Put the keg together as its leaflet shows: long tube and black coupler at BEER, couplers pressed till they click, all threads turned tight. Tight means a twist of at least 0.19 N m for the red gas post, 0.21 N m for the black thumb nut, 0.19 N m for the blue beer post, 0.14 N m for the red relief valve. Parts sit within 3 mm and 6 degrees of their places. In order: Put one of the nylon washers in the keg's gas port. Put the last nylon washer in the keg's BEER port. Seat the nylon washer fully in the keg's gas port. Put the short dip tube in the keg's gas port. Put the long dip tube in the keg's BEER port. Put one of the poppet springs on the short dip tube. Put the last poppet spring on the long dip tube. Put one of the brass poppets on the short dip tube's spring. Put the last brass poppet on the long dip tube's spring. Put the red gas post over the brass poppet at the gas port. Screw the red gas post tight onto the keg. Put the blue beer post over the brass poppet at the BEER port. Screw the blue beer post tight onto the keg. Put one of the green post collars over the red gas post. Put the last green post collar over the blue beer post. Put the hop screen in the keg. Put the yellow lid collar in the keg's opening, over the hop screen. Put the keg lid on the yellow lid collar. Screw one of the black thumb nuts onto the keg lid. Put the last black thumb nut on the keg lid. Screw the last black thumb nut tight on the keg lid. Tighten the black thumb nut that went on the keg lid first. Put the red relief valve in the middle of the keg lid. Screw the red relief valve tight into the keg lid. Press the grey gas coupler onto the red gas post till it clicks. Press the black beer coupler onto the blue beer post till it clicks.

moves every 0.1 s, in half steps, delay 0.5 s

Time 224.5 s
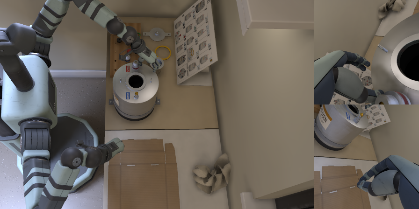C566 R483804333500600500574501567000t513537604i514546605m505537557r492535550e429775266 L516811435500600500405500531054t513491605i520425606m505424605r492466555e432739473

L479500478t504515498
L472500481t504516498
L468502492t501516498e493500506
L468500503t497515498e490502512
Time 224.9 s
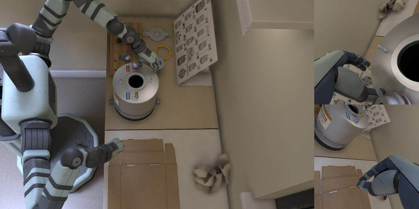C566 R483804333500600500574501567000t513537604i514546605m505537557r492535550e429775266 L516811434501600500405500531054t515491605i520425606m505424605r492466555e432739472

L474500512t495508498
L479500517t495499500
L486500519t496491501
L492498522t497490502
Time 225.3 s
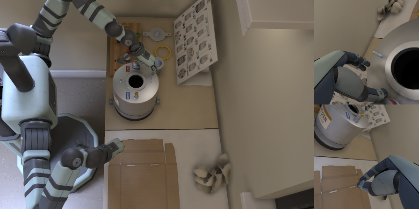C566 R483804332500600500574500567000t513537604i514546605m505537557r492535550e429775266 L513811430500600500405500531060t520497605i520425606m505424605r492466555e431738472

L501500522
L509500523t498494501
L518500517t498494500
L522500510t498493500
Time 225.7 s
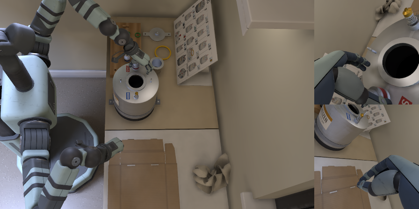C566 R482804333500600500574500567000t513537604i514546605m505537557r492535550e429775267 L508811432500600500405500530071t515508603i520425606m505424605r492466555e428738475

L524498499t500492500
L524498489t501491501
L518498480t503491501
L511498475t505492501
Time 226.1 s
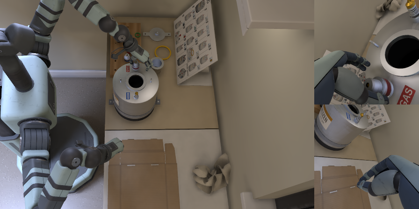C566 R482804333500600500574500567000t513537604i514546605m505537557r492535550e429775267 L509811437500600500405500530065t513502604i520425606m505424605r492466555e428739477

L501498473t507494501
L492500471t507497500
L483500475t508501500
L476500481t507504500
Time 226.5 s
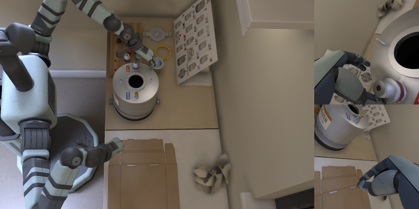C566 R483804333500600500574501567000t513537604i514546605m505537557r492535550e429775267 L514812437500600500405500530061t508498604i520425606m505424605r492466555e431740475

L472500492t505507500
L469500500t502509500
L473500510t500510500
L477500517t497511500
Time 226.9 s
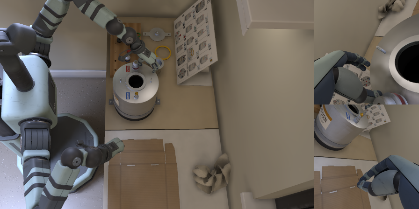C566 R483804333500600500574501567000t513537604i514546605m505537557r492535550e429775267 L515811433500600500405500531052t509489605i520425606m505424605r492466555e432739472

L484500524t495509499
L493500526t494506499
L503500524t494502499
L510498520t495500500
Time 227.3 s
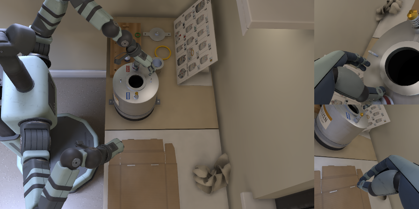C566 R482804332500600500574500567000t513537604i514546605m505537557r492535550e429775266 L511811430500600500405500531052t518489605i520425606m505424605r492466555e430738473

L515498515t496498500
L520500510t497496501
L523500501t498495501
L521500492t500494501
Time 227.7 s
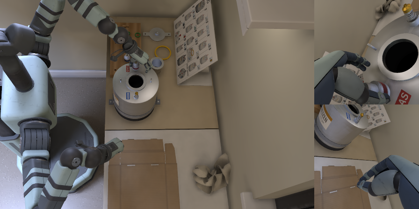C566 R482804333500600500574500567000t513537604i514546605m505537557r492535550e429775267 L507812435500600500405500530065t515502604i520425606m505424605r492466555e427738476

L515500483t502493501
L510498478t505493501
L501498475t507494501
L492498473t509496500
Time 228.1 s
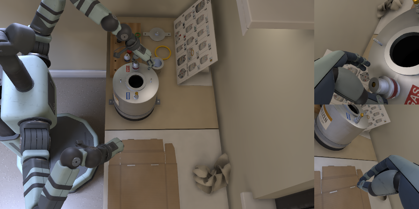C566 R482804333500600500574500567000t513537604i514546605m505537557r492535550e429775267 L511812438500600500405500530066t510503604i520425606m505424605r492466555e428739477

L482500473t511498500
L475500479t511503500
L469500488t510507500
L467500501t506509500
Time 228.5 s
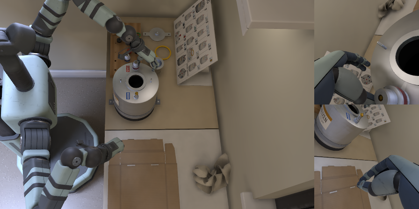C566 R483804333500600500574501567000t513537604i514546605m505537557r492535550e429775267 L515812435500600500405500531060t505496604i520425606m505424605r492466555e432739473

L472500512t502509500
L477500519t498507500
L486500523t496505500
L493500524t495503500e494508520
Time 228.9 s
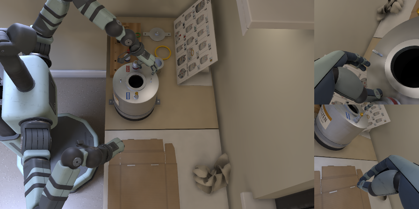C566 R483804332500600500574500567000t513537604i514546605m505537557r492535550e429775266 L513812430500600500405500531051t515488604i520425606m505424605r492466555e431738472

L503500522t494501500
L511500522t494499500
L516500517t495497500
L520498510t495494500
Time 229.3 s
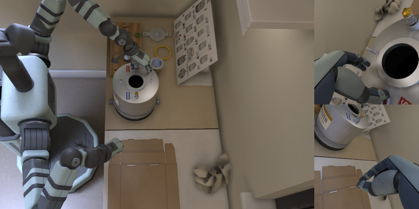C566 R482804333500600500574500567000t513537604i514546605m505537557r492535550e429775267 L508812432500600500405500531061t519498604i520425606m505424605r492466555e428738475

L522498499t497494500
L523498491t499493501
L517500482t502494501
L511498475t504494501
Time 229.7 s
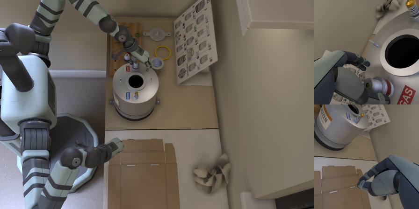C566 R482804333500600500574500567000t513537604i514546605m505537557r492535550e429775267 L509812437500600500405500530066t514503604i520425606m505424605r492466555e428739477

L501498473t506496501
L492500473t508497501
L483500475t510500501
L476500481t511504500
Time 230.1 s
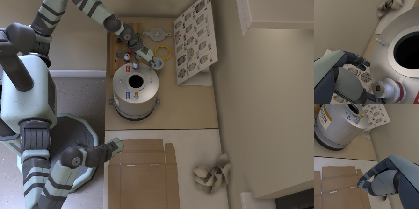C566 R483804333500600500574501567000t513537604i514546605m505537557r492535550e429775267 L514812437500600500405500530062t507498604i520425606m505424605r492466555e431740475

L469502490t510508500
L467502501t507510499
L472500512t502511499
L477500519t499509499
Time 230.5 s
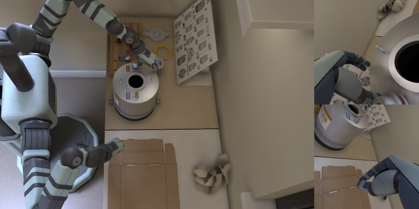C566 R483804333500600500574501567000t513537604i514546605m505537557r492535550e429775267 L515812432500600500405500531053t507490604i520425606m505424605r492466555e433739472

L486500521t496507500
L493500524t495504500
L488500521t494501500
L477502517t494498500
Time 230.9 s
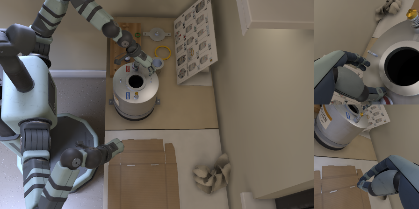C566 R482804332500600500574500567000t513537604i514546605m505537557r492535550e429775266 L511812430500600500405500531055t519492605i520425606m505424605r492466555e431738473

L474504512t497496500
L477502507
L485500505t500497501
hold
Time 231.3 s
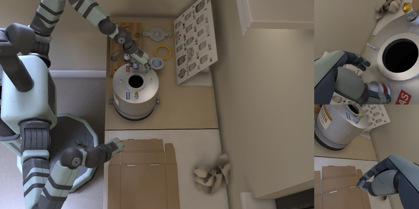C566 R482804333500600500574500567000t513537604i514546605m505537557r492535550e429775267 L507812435500600500405500530065t517502604i520425606m505424605r492466555e427738477

L498500500
Lt500499500
hold
hold
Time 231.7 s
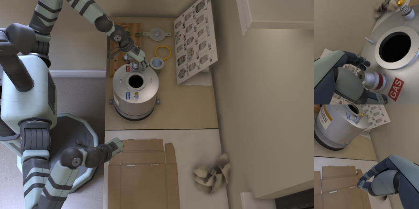C566 R482804333500600500574500567000t513537604i514546605m505537557r492535550e429775267 L503813437500600500405500531062t513499604i520425606m505424605r492466555e424738479

hold
Lm500501500
L498498502500502500500t500497500i500503500m500504500
Lt500496500i500504500m500505500
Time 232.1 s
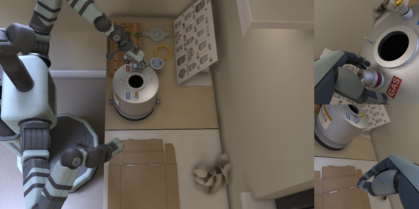C566 R482804333500600500574500567000t513537604i514546605m505537557r492535550e429775267 L503813437500600500405500531060t513497605i520425606m505424605r492466555e424738480

L498500500500502500500i500504500m500505500
Lt500496500i500504500m500505500
L496498501500502500500t500496500i500504500m500505500
Lt500496500i500505500m500505500
L498500500500502500500t500496500i500505500m500506500
L498500500t500496500i500505500m500506500
L498500502500502500500t500496500i500505500m500506500
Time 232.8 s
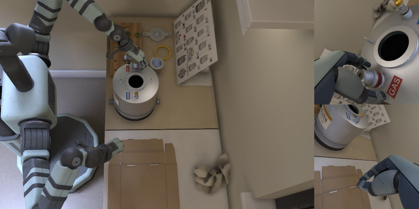C566 R482804333500600500574500567000t513537604i514546605m505537557r492535550e429775267 L503813437500600500405500532052t513494605i520429606m505430606r492466555e424738480

Lt500496500i500506500m500506500
L496498501498502500500t500496500i500506500m500506500
L496498501498504500500t500495500i500506500m500501500
L496500501500506500500t500495500i500504500m500500499
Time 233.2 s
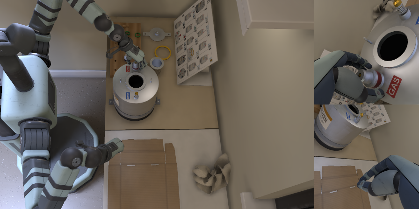C566 R482804333500600500574500567000t513537604i514546605m505537557r492535550e429775267 L503813437500600500406500533041t513489605i520434606m505436606r492466555e424739480

L496500501500514500500t500495500i500501500
L496498501500526500500t500494499i499505499m500506499
L496498501500540500500t501481494i498513496m500513496r500500498
L498498502500548500500t503469488i497519494m499518493
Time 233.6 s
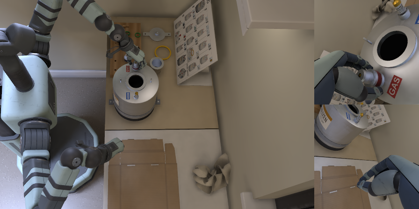C566 R483804333500600500574500567000t513537604i514546605m505537557r492535550e429775267 L503813437500600500406500535032t513485605i520440606m505441606r492466555e423739480

L498498502498550500500t502466485i497521492m499519491r500500497
L496498501498550500500t500466485i498521492
L496496501498552500500m501517492r500500498
L498496500500552500500t496467486m502517493r500500498
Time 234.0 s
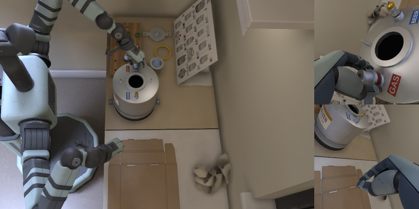C566 R482804332500600500574500567000t513537604i514546605m505537557r492535550e429775267 L503813437500600500410500545029t513482605i520441606m505440606r492466555e423740482

L498496500500552498500i497520493r500500498
L496496499500550500500
L494496499498542500500t493467485r500500498
L491496498498532500500
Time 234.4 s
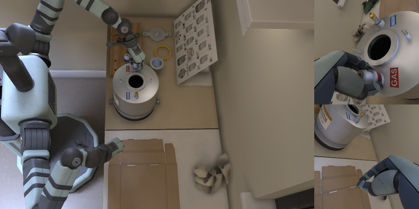C566 R483804333500600500574500567000t513537604i514546605m505537557r492535550e429775267 L503813437500600500432500574024t518479604i519442605m503443605r492466552e425743485

L494498501500500500500
Lt492467485r500499499
hold
L496498501
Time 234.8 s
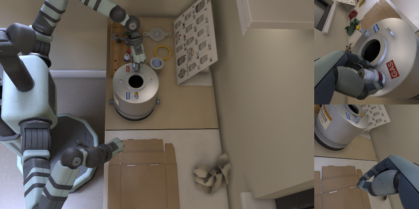C566 R483804333500600500574501567000t513537604i514546605m505537557r492535550e429775267 L503813437500600500468500595024t519480604i521442606m504444605r492466550e431746482

hold
Lt496468486i496520493r500499499
Lt496484496i498510498m500508497
L496498501500500500500t501500500i501500500m500501500r500501500
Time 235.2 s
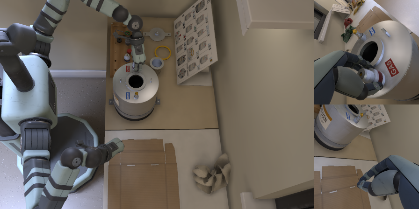C566 R482804332500600500574500567000t513537604i514546605m505537557r492535550e429775266 L503813437501600500470500595024t517480604i522442606m504444606r492466548e431746482

Lt500501500i500499500m500499500r500501501
L496498501500498500500
Lt499500500i500499500m500499500
L496498501500498500500t499501500m500499500
L498498500500498500500t499504499i500495499m500495499
L498498500500498500500t498507500i499493500m501491499r500501504
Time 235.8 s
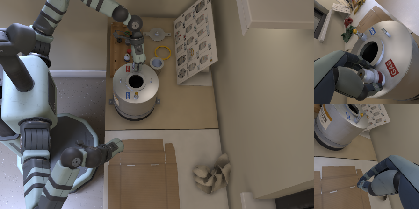C566 R483804333500600500574500567000t513537604i514546605m505537557r492535550e429775267 L503813437501600500470501595026t516481605i522441606m504444606r492465547e431746483

L498490500t498508500i499491500m501488499r500501505
L498478500t498509500i499490500m501489500r500501505
L498462500t498510500i499490500m501490500r500500504
L496450503m500494500
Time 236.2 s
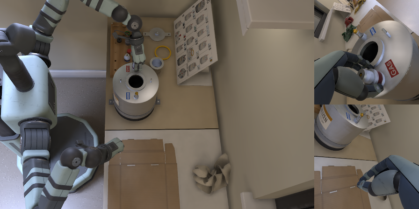C566 R482804333500600500574500567000t513537604i514546605m505537557r492535550e429775267 L503813437501600500469500595030t516483605i522440606m504441606r492466548e431746483

L490452520500496500500
L482466551500490500500m500499500
L475486577500482500500
L472506590500476500500
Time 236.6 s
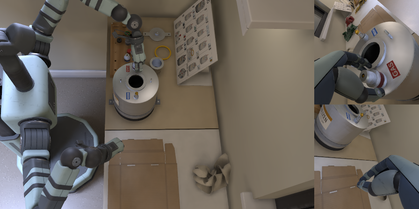C566 R482804333500600500574500567000t513537604i514546605m505537557r492535550e429775267 L503810437500600500468500595051t514492604i521429606m505428605r492467553e430744482

L471526588500470500500
L474544581500466500500
L476558570500466500500e464528542
L478568562502466500500e470534541
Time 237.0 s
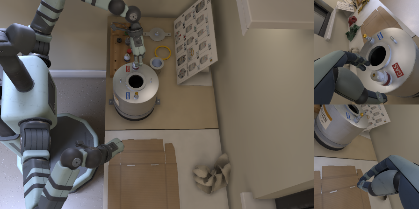C566 R483804332500600500574500567000t513537604i514546605m505537557r492535550e429775267 L501802442501600500465500594062t513498604i520423606m505424605r492466555e425742483

L482576551502466500500
L486582540500466500500
L490588529500466500500
L492592522500466500500
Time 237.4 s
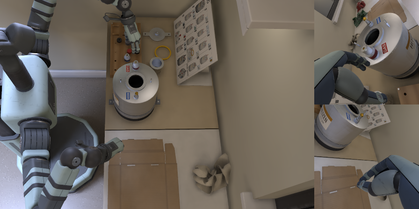C566 R482804333500600500574500567000t513537604i514546605m505537557r492535550e429775267 L496807460501600499445501584062t513498604i520423606m505424605r492466555e414744492

L493590514500472500500
L495582507500478500500
L496566503500484500500
L498548500
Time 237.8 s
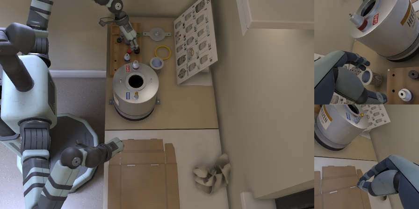C566 R482804333500600500574500567000t513537604i514546605m505537557r492535550e429775267 L492824472500600500426500567062t513498604i520423606m505424605r492466555e408752500

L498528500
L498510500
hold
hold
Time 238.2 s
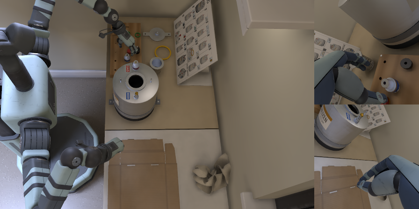C566 R482804333500600500574500567000t513537604i514546605m505537557r492535550e429775267 L491844476500600500413500549062t513498604i520423606m505424605r492466555e411760504

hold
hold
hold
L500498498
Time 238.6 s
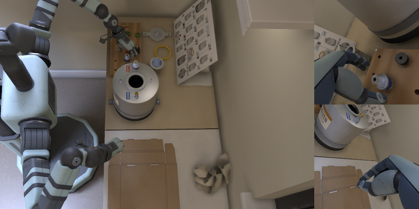C566 R482804333500600500574501567000t513537604i514546605m505537557r492535550e429775267 L491851476500600500411500546062t513498604i520423606m505424605r492466555e413763505

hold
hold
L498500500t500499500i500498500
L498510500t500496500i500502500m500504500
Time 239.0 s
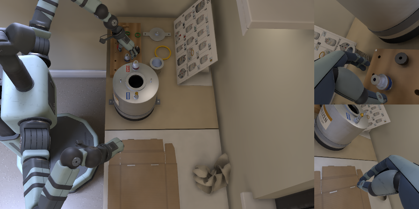C566 R482804333500600500574500567000t513537604i514546605m505537557r492535550e429775267 L490851476500600500411500546062t513498604i520423606m505424605r492466555e413763505

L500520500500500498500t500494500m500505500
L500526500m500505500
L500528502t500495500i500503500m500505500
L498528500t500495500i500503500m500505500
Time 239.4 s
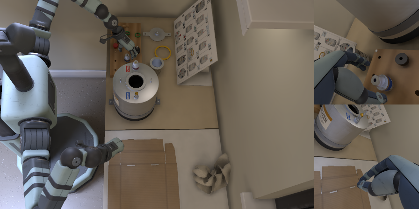C566 R482804333500600500574500567000t513537604i514546605m505537557r492535550e429775267 L491851476500600500411500546062t513498604i520423606m505424605r492466555e413763505

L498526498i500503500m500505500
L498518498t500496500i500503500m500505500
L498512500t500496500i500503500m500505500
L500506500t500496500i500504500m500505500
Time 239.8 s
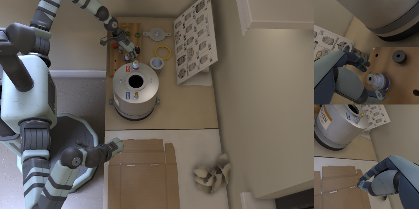C566 R482804333500600500574500567000t513537604i514546605m505537557r492535550e429775267 L491856476500600500411500546053t513492604i520426606m505429605r492466555e416765505

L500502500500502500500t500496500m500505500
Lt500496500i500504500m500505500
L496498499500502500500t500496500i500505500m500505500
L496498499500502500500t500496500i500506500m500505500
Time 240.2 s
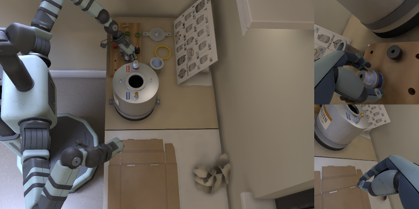C566 R482804333500600500574501567000t513537604i514546605m505537557r492535550e429775267 L491861476500600500411500547043t513488604i520429606m505435605r492466555e418767505

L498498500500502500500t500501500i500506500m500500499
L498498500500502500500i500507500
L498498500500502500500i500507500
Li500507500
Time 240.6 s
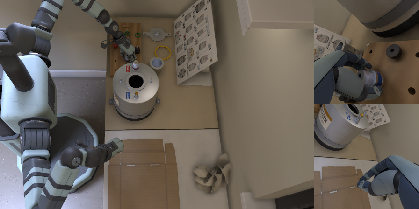C566 R482804333500600500574500567000t513537604i514546605m505537557r492535550e429775267 L491862476500600500412500547035t513484604i520433606m505441605r492466555e418768505

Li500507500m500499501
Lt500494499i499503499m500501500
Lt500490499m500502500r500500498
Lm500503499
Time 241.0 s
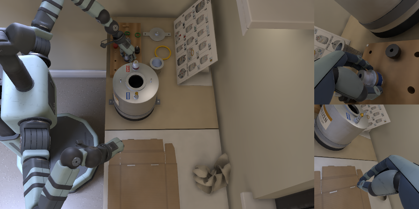C566 R482804333500600500574500567000t513537604i514546605m505537557r492535550e429775267 L491861476500600500413500549031t513485605i520441606m505441605r492466555e418768505

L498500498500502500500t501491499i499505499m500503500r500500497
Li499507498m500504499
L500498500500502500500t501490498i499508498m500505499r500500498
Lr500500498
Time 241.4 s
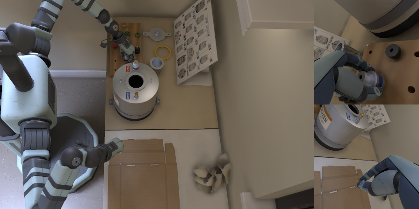C566 R482804333500600500574500567000t513537604i514546605m505537557r492535550e429775267 L491861476500600500413500549029t512484604i520444606m505441605r492466555e418768505

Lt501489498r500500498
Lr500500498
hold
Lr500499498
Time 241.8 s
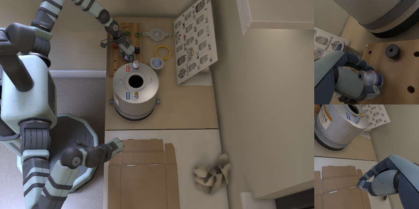C566 R482804333500600500574500567000t513537604i514546605m505537557r492535550e429775267 L491861476500600500413500550028t512483605i520444606m505442605r492466552e418768505

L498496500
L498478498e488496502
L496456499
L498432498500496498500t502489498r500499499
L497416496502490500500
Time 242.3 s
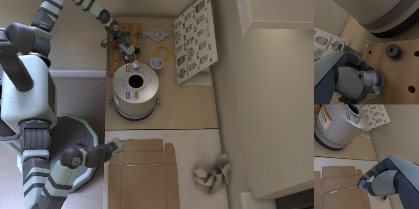C566 R482804333500600500574501567000t513537604i514546605m505537557r492535550e429775267 L491861476500600500414500550027t512483605i520444606m505442605r492466550e419768505

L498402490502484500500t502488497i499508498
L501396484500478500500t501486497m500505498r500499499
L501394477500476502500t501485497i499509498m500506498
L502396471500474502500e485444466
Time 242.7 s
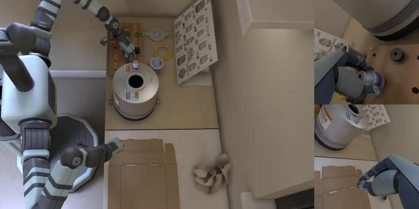C566 R483804333500600500574501567000t513537604i514546605m505537557r492535550e429775267 L491855476500600500413500550027t512483605i520444606m505442605r492465548e416766506

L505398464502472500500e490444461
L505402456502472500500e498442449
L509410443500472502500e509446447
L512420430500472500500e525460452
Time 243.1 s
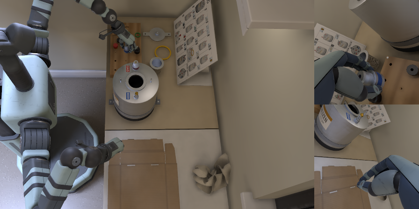C566 R482804333500600500574501567000t513537604i514546605m505537557r492535550e429775267 L491834473501600500407501538027t513483604i520444606m505443605r492464547e408756503

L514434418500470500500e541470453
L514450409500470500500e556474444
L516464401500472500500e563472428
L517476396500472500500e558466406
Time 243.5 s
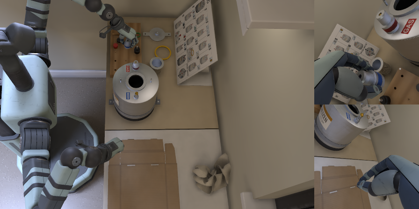C566 R482804333500600500574501567000t513537604i514546605m505537557r492535550e429775267 L493812464500600500402500518027t513483605i520444606m506443605r492464547e405744494

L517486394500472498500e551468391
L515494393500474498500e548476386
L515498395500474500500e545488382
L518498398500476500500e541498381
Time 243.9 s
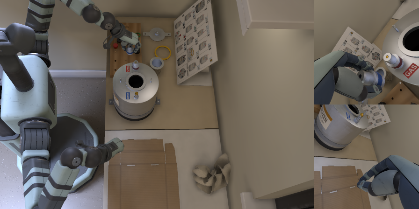C566 R483804333500600500574501567000t513537604i514546605m505537557r492535550e429775267 L497798443500600500400500494027t513483605i520444606m506443605r492464547e417734478

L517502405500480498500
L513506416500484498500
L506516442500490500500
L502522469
